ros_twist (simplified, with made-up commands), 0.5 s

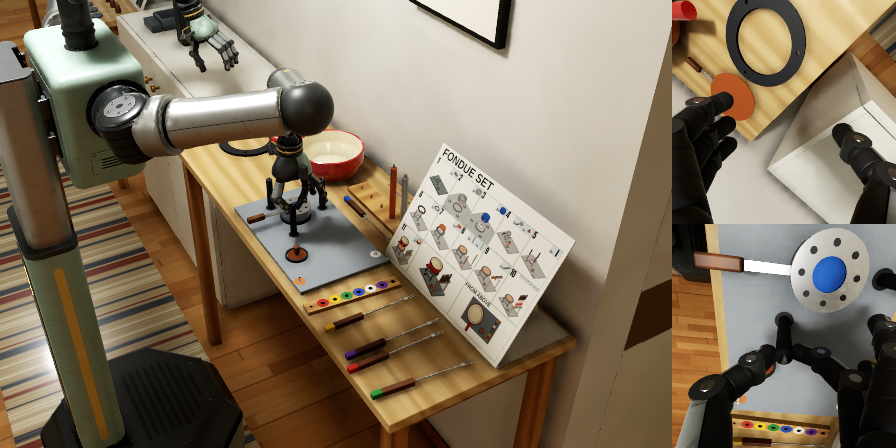R 421 -197 100, 0 -1 -100, 98 17 0, 10, tips 0 -15 144, 23 79 145, 0 13 146, -23 77 145. L 492 422 203, 24 -24 -94, -53 78 -33, 88, tips 0 54 145, 23 -52 147, 0 -52 147, -23 -52 147. Base. Camera -223 -1559 1135, 39 71 -59, 87 -49 -1

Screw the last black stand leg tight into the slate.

right_twist: {linear: {x: 0.000, y: 0.000, z: 0.002}, angular: {x: 0.00, y: 0.00, z: 1.02}}
right_gripper: {position: 0.014}
right_thumb: {thumb_x: 0.000, thumb_y: -0.028, thumb_z: 0.011}
right_index: {index_x: 0.000, index_y: 0.000, index_z: 0.000}
right_middle: {middle_x: 0.000, middle_y: 0.035, middle_z: 0.014}
right_ring: {ring_x: 0.000, ring_y: 0.000, ring_z: 0.000}
left_twist: {linear: {x: 0.000, y: 0.000, z: 0.000}, angular: {x: 0.00, y: 0.00, z: 0.00}}
left_gripper: {position: 0.089}
left_thumb: {thumb_x: 0.000, thumb_y: 0.000, thumb_z: 0.000}
left_index: {index_x: 0.000, index_y: 0.000, index_z: 0.000}
left_middle: {middle_x: 0.000, middle_y: 0.000, middle_z: 0.000}
left_ring: {ring_x: 0.000, ring_y: 0.000, ring_z: 0.000}
cmd_vel: {linear: {x: 0.000, y: 0.000}, angular: {z: 0.000}}
